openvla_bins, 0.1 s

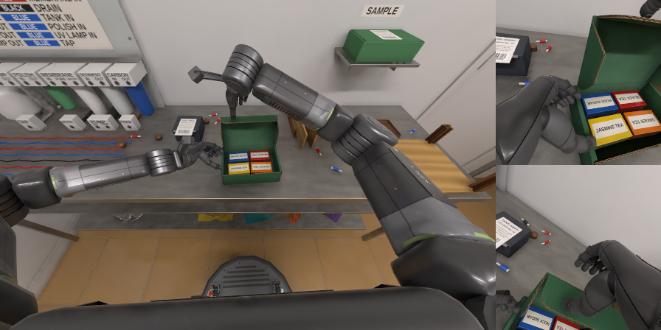R -51 -189 563, -10 50 86, -6 -87 50, 55, tips 15 12 124, 21 82 126, 4 82 125, -13 82 121, -27 85 109. L -108 -23 640, 72 37 59, 13 76 -64, 67, tips 16 -5 124, 21 -88 125, 4 -88 125, -13 -88 122, -27 -90 109. Base. Head -3 50. Camera 576, 0 -61 -79

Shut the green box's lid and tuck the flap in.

128 132 129 120 128 127 146 128 128 128 128 128 128 128 128 128 128 128 128 128 128 128 128 128 128 128 128 128 139 128 128 128 128 128 128 128 128 128 128 128 128 128 128 128 128 128 128 128 128
